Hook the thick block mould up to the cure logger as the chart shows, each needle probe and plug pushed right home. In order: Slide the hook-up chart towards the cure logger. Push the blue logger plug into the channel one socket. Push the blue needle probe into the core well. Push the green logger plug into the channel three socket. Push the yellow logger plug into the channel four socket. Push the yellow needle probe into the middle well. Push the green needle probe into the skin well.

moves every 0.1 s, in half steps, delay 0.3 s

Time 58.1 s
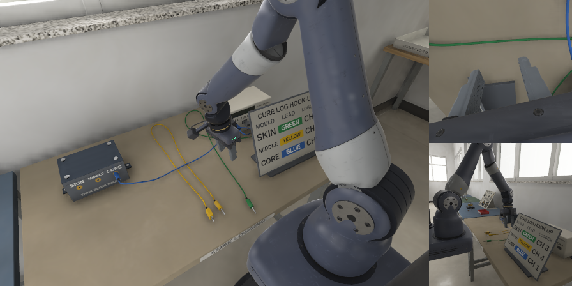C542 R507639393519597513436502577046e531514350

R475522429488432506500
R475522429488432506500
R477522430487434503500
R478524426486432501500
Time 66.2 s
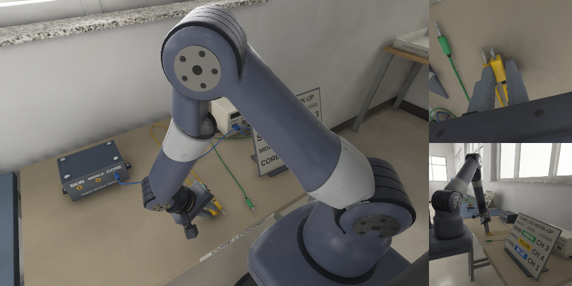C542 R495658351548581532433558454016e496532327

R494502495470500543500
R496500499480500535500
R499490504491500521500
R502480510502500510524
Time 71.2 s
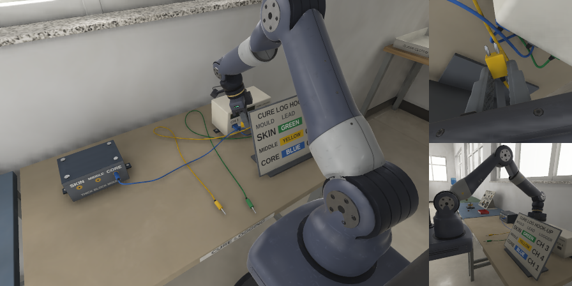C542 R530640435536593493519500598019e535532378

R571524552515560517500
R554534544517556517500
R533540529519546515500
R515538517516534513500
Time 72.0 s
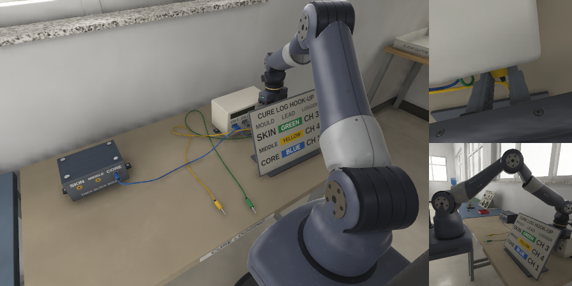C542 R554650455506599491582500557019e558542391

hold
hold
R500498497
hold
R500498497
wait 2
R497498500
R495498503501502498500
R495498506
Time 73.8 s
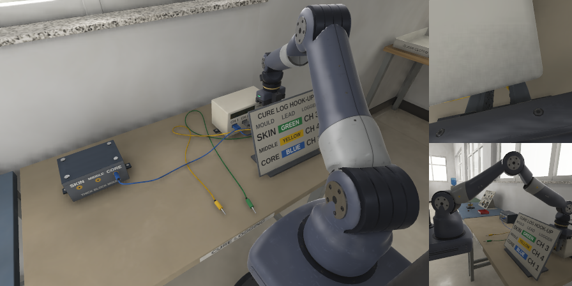C542 R552650458505600492585499553019e557545393

R489500514503500503500
R485500519505500504500
R484502523
R487500516505500504500
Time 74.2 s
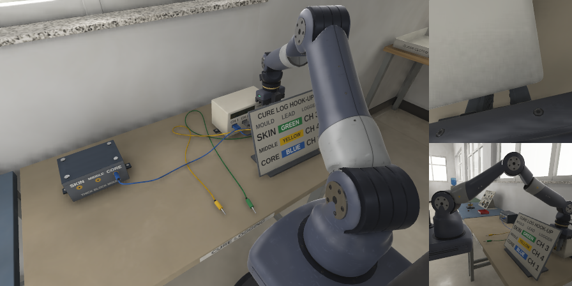C542 R552650458505600492585500553019e557545393

R487500516
hold
hold
R492500509
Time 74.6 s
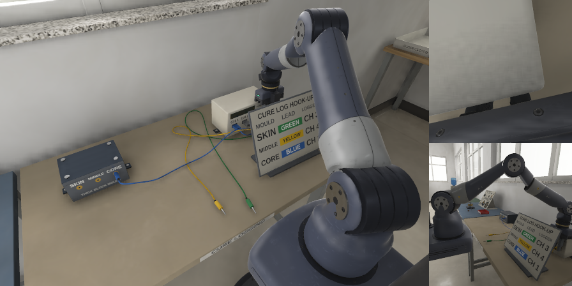C542 R551650459504600493585500553019e556546394

R496500505
R496500502
R497498500504500501511
hold
hold
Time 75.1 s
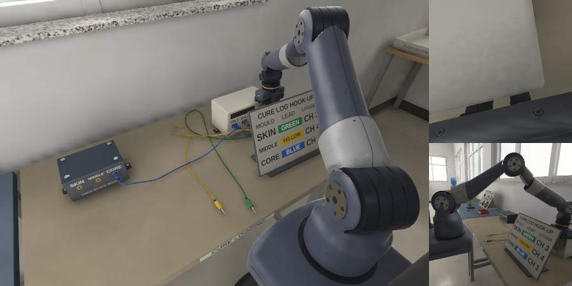C542 R551651459504600494585500553019e557546393

hold
R501496498
R503486497
R501472493499498502500
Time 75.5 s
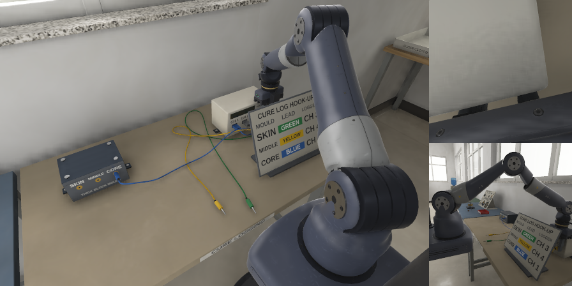C542 R551651460504600495585499553030e556545393

R488462477493492497500
R471460459489484491516
R448460437484474487500
R432462419481464485500
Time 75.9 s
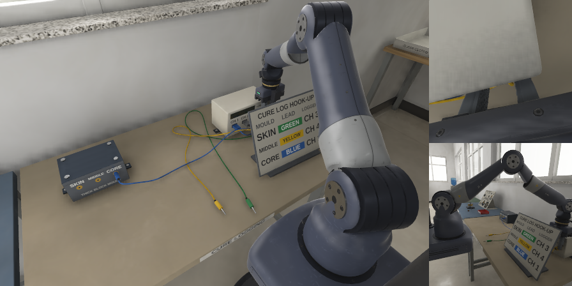C542 R551647458503600494584500554030e557543392

R424472413484456485500
R422480409487448487500
R426488407492440491500
R432494409495436493500
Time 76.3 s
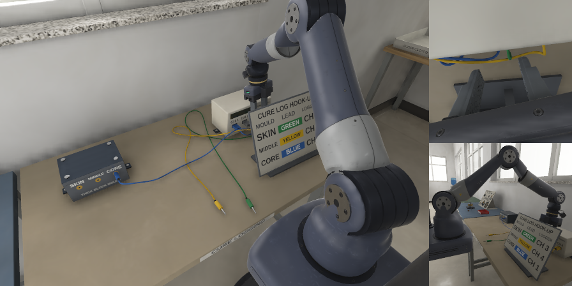C542 R538639444516598485570500571046e549536386

R443496415498434496500
R450498419500432500500
R460498422499430504500
R467500427498430506500
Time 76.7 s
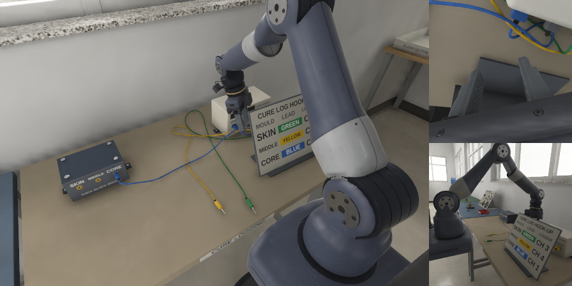C542 R522637425529595491531500595046e536528374

R473500432498432509500
R476502434497434510500
R479506437494434511500
R480508435493432512500
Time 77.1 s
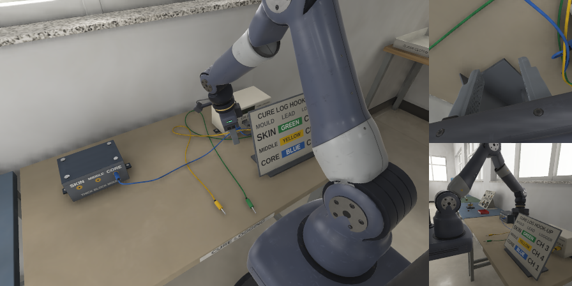C542 R513637408527596506478500598046e532519361

R482510436490434512500
R483512438488434511500
R483516438487434510500
R486518437485434509500
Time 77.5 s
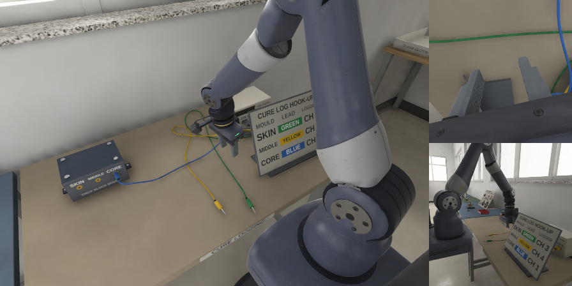C542 R508638394514598513433500574046e533513351

R486520437481434508500
R486522437479432506500
R488522439482432503500
R489524437482434501500
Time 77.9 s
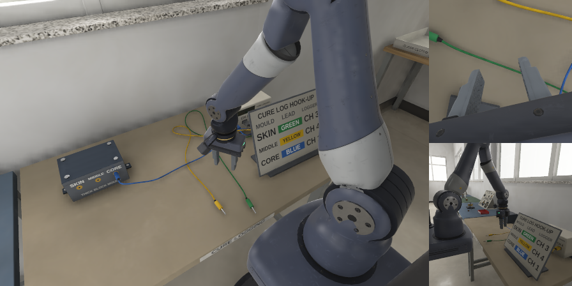C542 R505642381503600507406500533046e533511347

R489524437481434498500
R489520440481434498500
R492514447484442497500
R496510461488458496500
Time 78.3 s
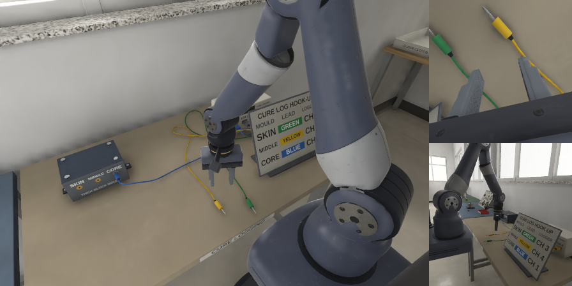C542 R502648367502600493401501483046e529513347

R499504479494478498500
R499500494498492499500
hold
hold
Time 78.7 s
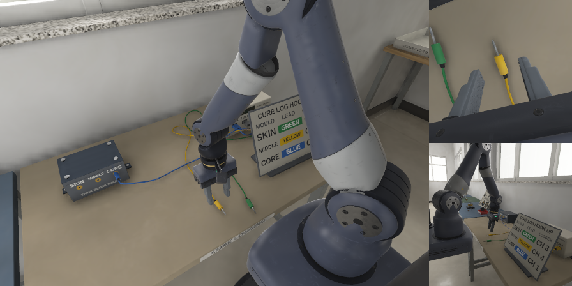C542 R500651357509599486414500449046e523516346

hold
hold
R504500501
hold
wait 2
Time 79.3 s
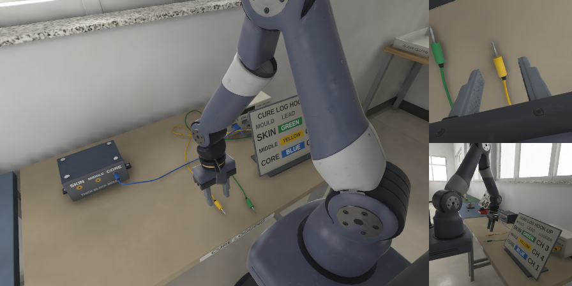C542 R499651357510598485416500446046e522516345

R502522507499498502477
R501544511
R501548508500498500500
R502540504
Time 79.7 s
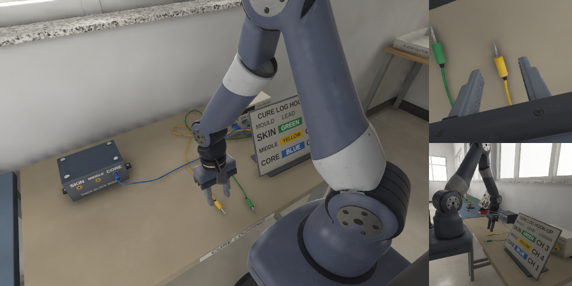C542 R500651357510598485416500446046e522516345

R502522501502500501500
hold
hold
R503498500500500500477
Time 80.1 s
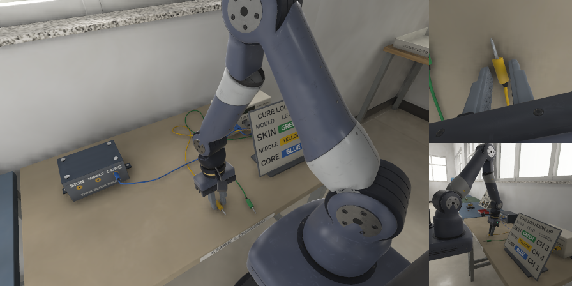C542 R500661358510598485417500445023e516523351

hold
hold
hold
R500500500
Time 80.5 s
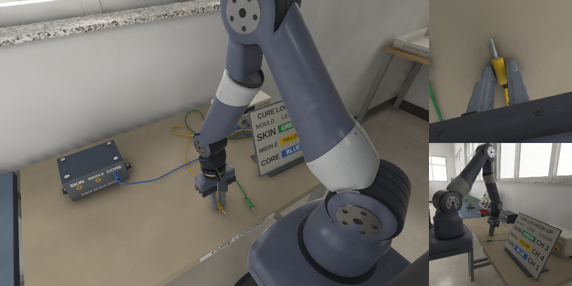C542 R500661358509598485417500445017e515523352

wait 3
R487476500500516500500
R469452500500536500500
R452444499500552500500
R442450499500562500500
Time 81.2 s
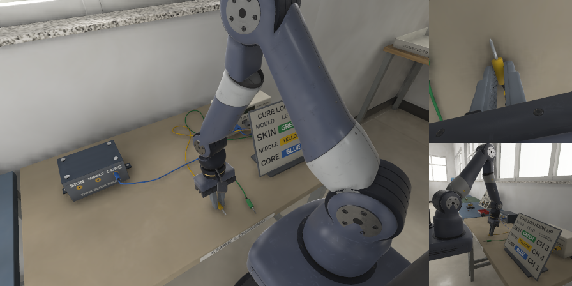C542 R500661359510598485417500445012e515524352

R436462500500566500500
R435476501500568500500
R435488501500568500500
R432494501502570501500
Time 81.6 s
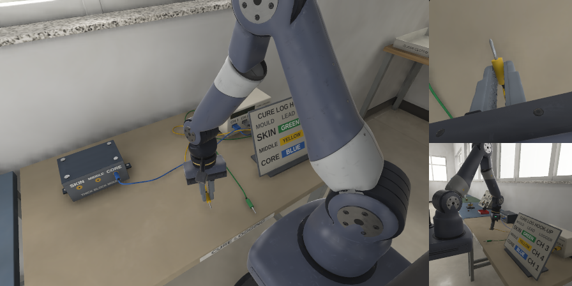C542 R490651359504599483402500478012e519518346

R435500501502568501500
R433502503500568500500
R433504503500570500500
R436504502500568500500
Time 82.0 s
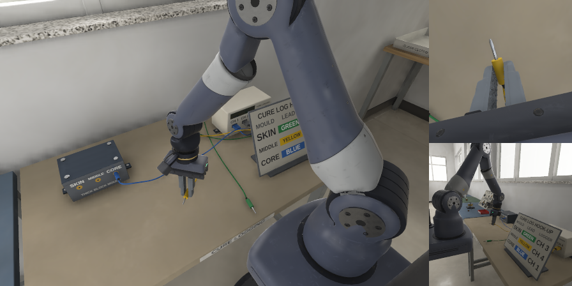C542 R477647359496599483403500523012e517519344

R435502504502568501500
R435502504502570501500
R436502502500568500500
R438502504500568500500
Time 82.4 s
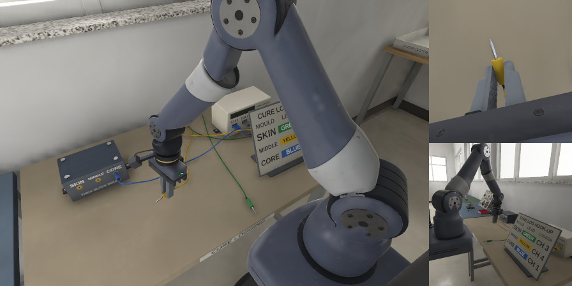C542 R462648359489599488427500568012e511522343

R437500505500568500500
R437500505502568501500
R438500504502568501500
R438500504500570500500
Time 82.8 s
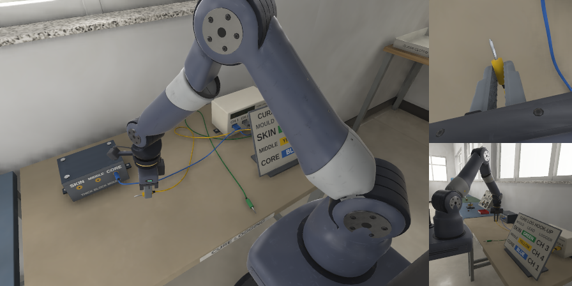C542 R446649360484599496477500597012e505527341

R437500505500570500500
R439500505502568501500
R438502507502568501500
R440502508502566501500
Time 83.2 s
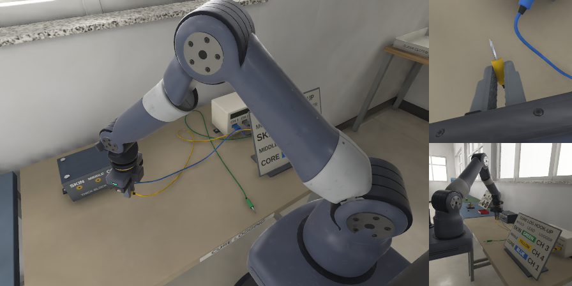C542 R431649361484599505528500596012e498533338

R450502508502558501500
R462500505502544501500
R480498502499524502500
R494498501499508502500
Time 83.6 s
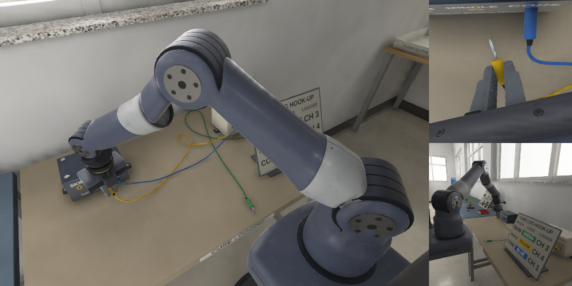C542 R419650362488599512567499574012e490543336

R502496501
R503498500
hold
hold
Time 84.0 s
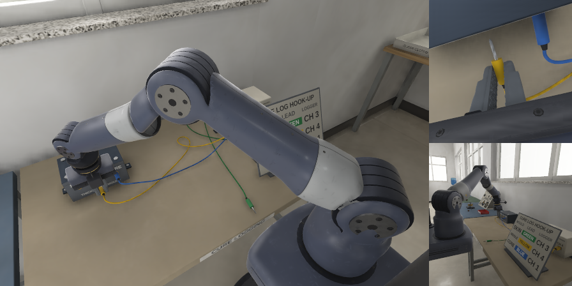C542 R412650363491599514584500554012e487548336

R500496500500502500500
R499496502
R497498503
R498498506
R496498512
R492498517
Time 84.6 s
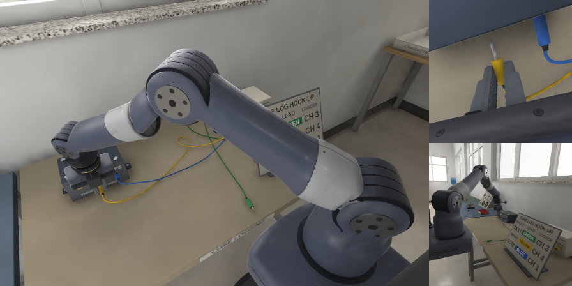C542 R411650364491599515585500553012e487549336

R496498512
hold
hold
R496498512
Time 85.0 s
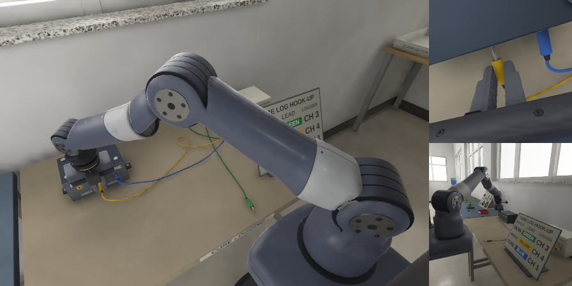C542 R410650366491599514585500553012e486551337

R488498521
R484498526
R485500524
R487500523
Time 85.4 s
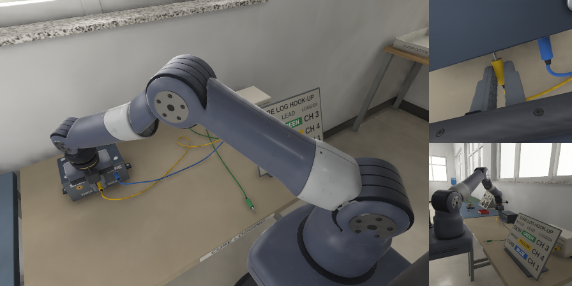C542 R409650367491599514585500553012e486552338

hold
hold
R498498506
R500498503
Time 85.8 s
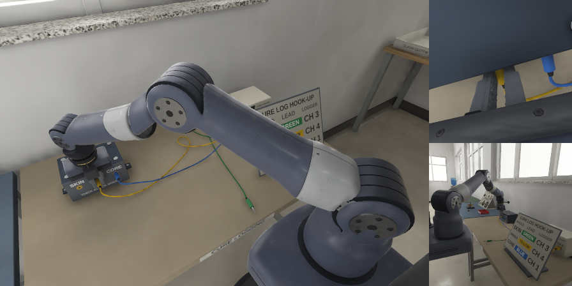C542 R407650370492599514585499553012e484556340

hold
R500498503502500501512
hold
hold
hold
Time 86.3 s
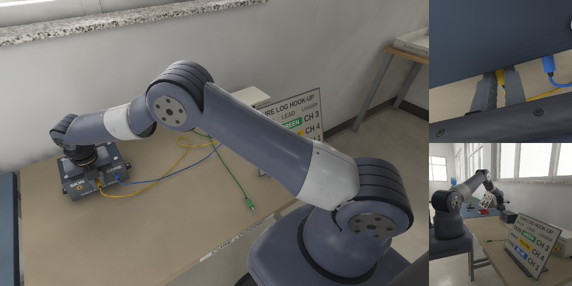C542 R407650370491599514585500553012e485555340

R504496498
R505484497
R507472495500498500500
R522468489500482500500
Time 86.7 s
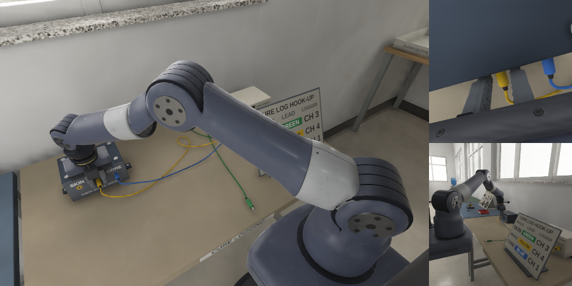C542 R407650371491599515585500553024e485555340

R543470486500462500500
R561474485498448499500
R574482485498438499522
R585490487498434499500
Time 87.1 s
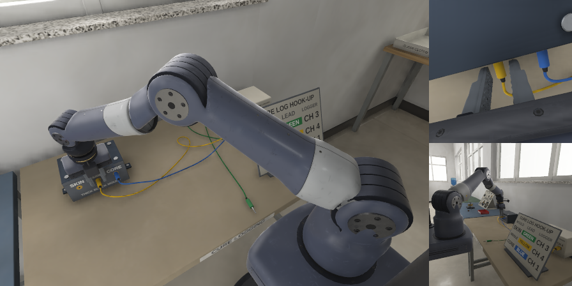C542 R409646369490599514582500558024e487550339

R590498491498434499500
R590504491497436497500
R590506493498436496500
R590508493500436497500
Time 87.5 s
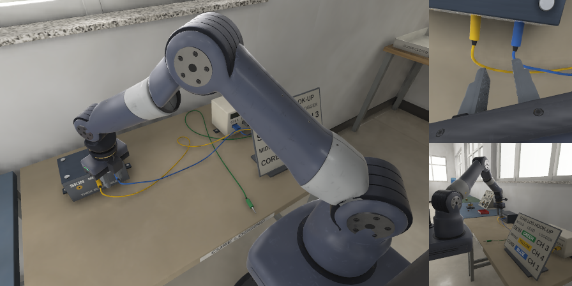C542 R424642366486599508549499587035e497535339

R593510493498436499500
R593508493498434499500
R593506493501434498500
R593506493501434498500
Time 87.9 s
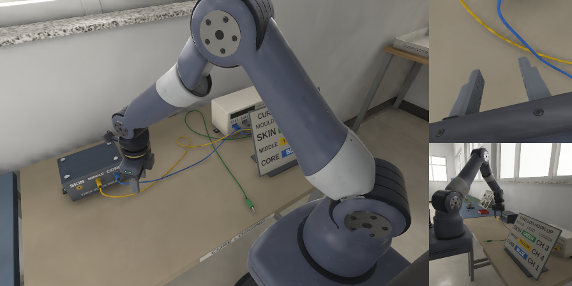C542 R443644365486599501503500600046e506526340

R590506493501436498500
R592506492501434498500
R592504492501434498500
R592504495501436498500
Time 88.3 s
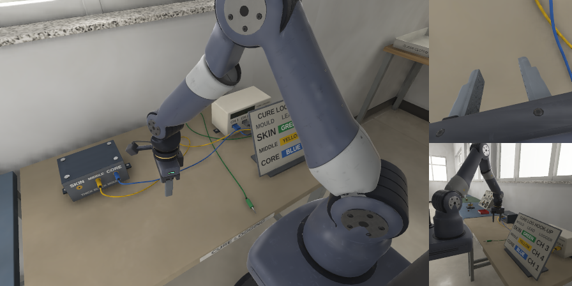C542 R461646363487599495460500592046e514520342

R592506495501434498500
R590506493501434498500
R593506493501434498500
R593508496501434498500
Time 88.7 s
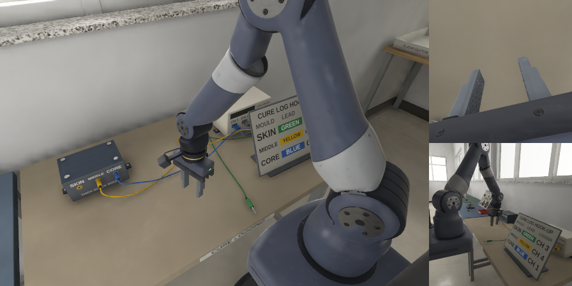C542 R480647362492599491422499562046e522516344

R592510497503436500500
R588508496503438500500
R586508495503440500500
R568506496500452500500
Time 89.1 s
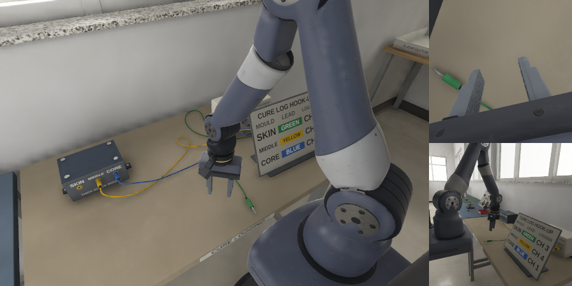C542 R503649360498599490401500511046e528513346

R549504496500464500500
R528500500501480498500
R510498500501494498500
hold
